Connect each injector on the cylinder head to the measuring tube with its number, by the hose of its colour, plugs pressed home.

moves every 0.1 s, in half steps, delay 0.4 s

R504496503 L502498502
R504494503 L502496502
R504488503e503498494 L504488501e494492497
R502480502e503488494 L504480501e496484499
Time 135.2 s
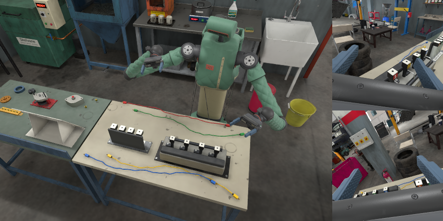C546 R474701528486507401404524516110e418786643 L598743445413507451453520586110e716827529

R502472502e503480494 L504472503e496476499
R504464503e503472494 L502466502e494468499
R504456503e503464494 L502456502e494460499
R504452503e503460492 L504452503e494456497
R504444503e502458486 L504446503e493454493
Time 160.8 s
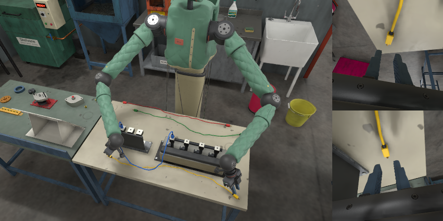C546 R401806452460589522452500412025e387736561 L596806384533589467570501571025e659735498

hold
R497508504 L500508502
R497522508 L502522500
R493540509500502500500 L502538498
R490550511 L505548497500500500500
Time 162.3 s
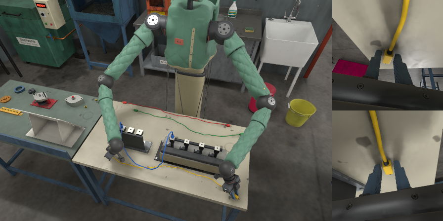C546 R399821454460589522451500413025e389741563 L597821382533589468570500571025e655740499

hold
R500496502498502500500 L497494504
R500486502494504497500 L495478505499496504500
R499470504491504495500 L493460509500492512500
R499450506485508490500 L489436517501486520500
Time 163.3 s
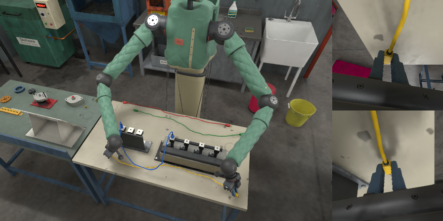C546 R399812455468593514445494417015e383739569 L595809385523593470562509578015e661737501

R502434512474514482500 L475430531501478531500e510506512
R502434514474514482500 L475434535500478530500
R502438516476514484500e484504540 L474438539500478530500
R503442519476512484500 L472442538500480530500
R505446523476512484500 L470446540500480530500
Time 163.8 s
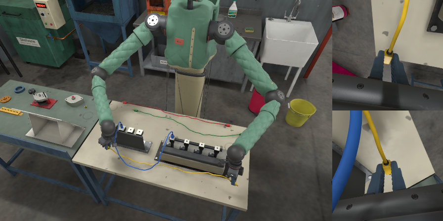C546 R400795457481598497435485426015e373736582 L590790392504596473542523588015e670735506

R503446523476514484500 L469450542500480530500
R504452525476514484500 L467454544501478531500
R506456529474512484500 L467460546501478531500
R505460531474512484500 L467464548500480530500
R507462535474514484500 L466466552499480532500
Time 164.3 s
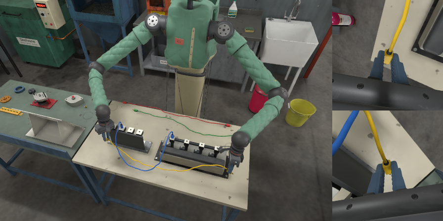C546 R401779461495597476423480439015e366735598 L582774402482594470515532593015e678735513

R508466540476514484500 L464470553499478532500e505532531
R508470542476514484500 L464472553500478530500e501536533
R506476541474514484500 L464476553500480530500
R506478539474512484500 L464480553500480530500
R507482537474512484500 L464484551500478530500
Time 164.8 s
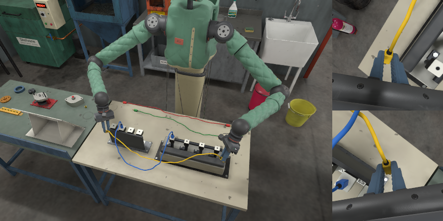C546 R403767471504587452412480456015e361734617 L571764416460584464483532593015e684740522

R507486535476514484500 L466484550500478530500
R505494533476514484500 L469488546500480530500
R503498531474514484500 L471492546499480532500
R504504527474512484500 L471496544499478532500
R505510523476512484500 L476502541500478530500
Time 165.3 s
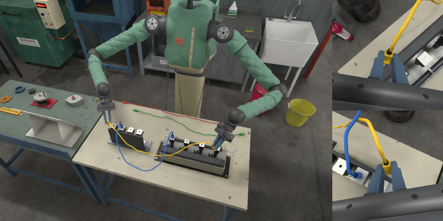C546 R404762480509574433406485471015e358731638 L562759429448572455459525588015e686749534

R503520519476514486500 L477514533500480528500
R502526514478512487500 L482524526500480526500
R501524508483508489500 L491528517499484522500
R499518504489506494500 L497524510498490516500
R502508500494504497500 L499514504
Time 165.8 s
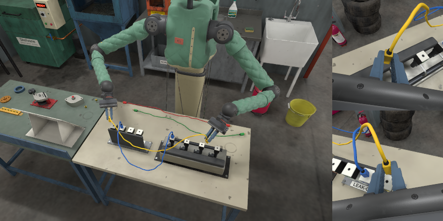C546 R405764487509556417401494485015e361736654 L554759440439555443437510577015e681765550

L502504500500498502500
hold
hold
hold
hold
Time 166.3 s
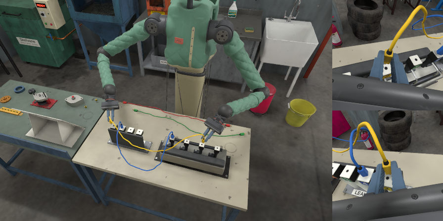C546 R405769489508545411400500492015e367745659 L552765443438546437429500570015e676775560

R504496503 L506498503
R506494503 L506498503
hold
hold
hold
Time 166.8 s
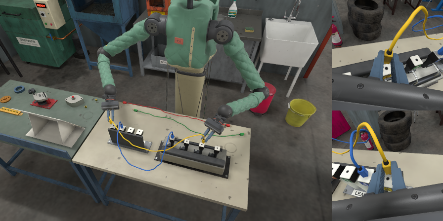C546 R405769488508545411400500492015e367745659 L552765443438546436428500570015e676774560

R506500503 L501500504
R508504503 L499504506
R510510501 L495510507
R512516502 L495516507
R510514503 L497516506
R506510503 L501510504
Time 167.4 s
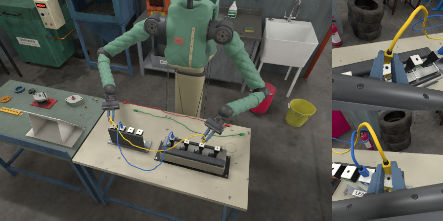C546 R406770489508545411400500492015e368746659 L552766444438546436428500570015e676775561

R504508501 L502510502
R504512501 L502514502
R502514502 L504516503
R502518502 L504516503
R502524500e503510490 L502524500
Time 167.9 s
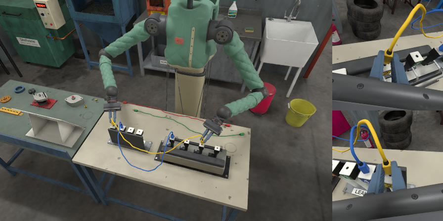C546 R407774489508545411400500492015e370749659 L551769445438546436428500570015e674777563

R502528500e503510492 L502526500
R502534500e509516493 L502534500
R502538498e515522494 L502540500
R502534498 L502532500
R502530498 L502530500
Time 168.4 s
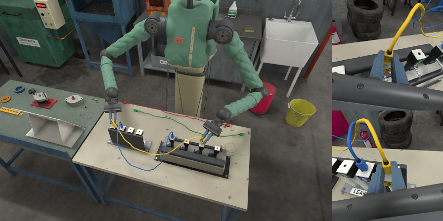C546 R407776489508543410400500491015e372751660 L551772445437544435428501570015e674778565

R502514500e503510494 L502512500
R502498500e499504496 L502496500
R502494500e495496493 L502492502
R504492501e497496493
hold
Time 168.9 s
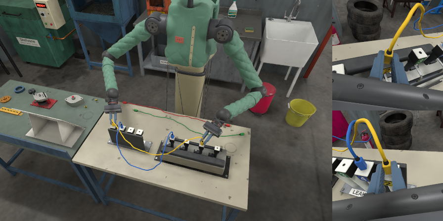C546 R407777489508542409400500491015e375755660 L551773445437542435428501570015e673778565

hold
hold
hold
R502506502 L504504503
R502518502 L504516503
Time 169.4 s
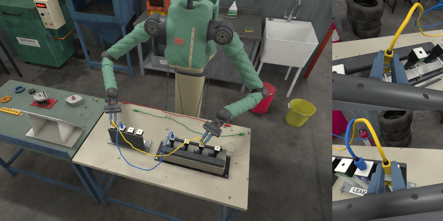C546 R407777489507546411400500492015e374754660 L551773445438547437428500570015e674778564

R502520500 L504518503
hold
R502510500 L502508500
R502502500506500501510 L502500502507500497510
R502500500 L502498502505500497500
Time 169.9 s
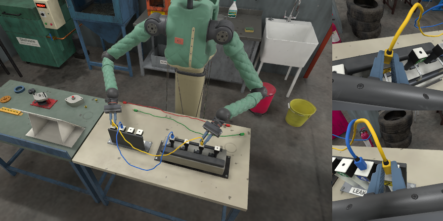C546 R407777489507543410400500492015e375755661 L551773445437544435428501570015e673778565

hold
R504494503
R505492509 L505494507
R503486519504498503500 L512488512500502498500
R503480531509494507500 L521480519503502494500
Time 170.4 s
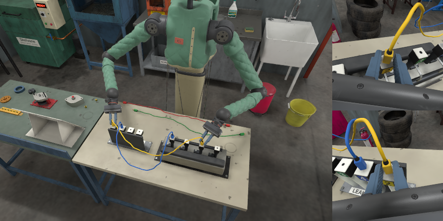C546 R407778488507545411400500492025e375755660 L551773444438546436428500570025e674778564

R505474549514488512500e446414510 L538470532505504491500e546456489
R508472566520486515500e433388512 L552464546508506485500e571434488
R514474571524484518500 L565466552511508479500
R518480571526482518500 L573476555514510474500
R518484567526482518500 L573484553514512472500
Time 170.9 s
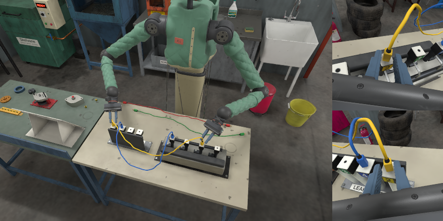C546 R408775493509550414401496488025e368744663 L554770448439549438429501571025e681772564

R519494563524482518500 L570494549514512472500
R519498560523482520500 L566502544514510472500
R521502560525482520500 L566504542515510470500
R522506556526482518500 L565508540515512470500
R524510554526482518500 L563510538514512472500
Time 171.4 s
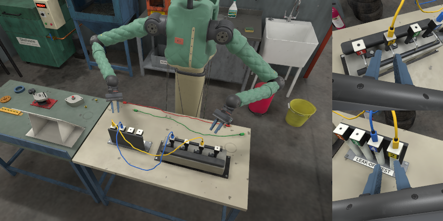C546 R412769513511570430406484469025e355715666 L573764463448570451438508578025e703747562

R525512552526482518500 L561514537516510472500
R525514550524482518500 L561516537516510472500
R527518551524482518500 L561516536514512472500
R527520549525484520500 L559518535514512472500
R525520546525484520500 L560520533515510470500
